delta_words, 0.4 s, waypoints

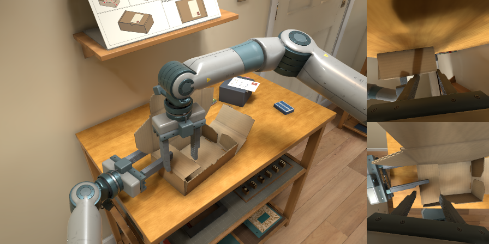R -24 567 542, -1 100 0, 87 1 48, 76. L -86 585 596, 65 12 75, -75 0 66, 56. Base. Camera 668, -2 62 78, 100 3 0

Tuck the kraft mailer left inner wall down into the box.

R left 17 down 18 near 2 ccw 14 L down 5 tipaway 0 close 1 B500500500
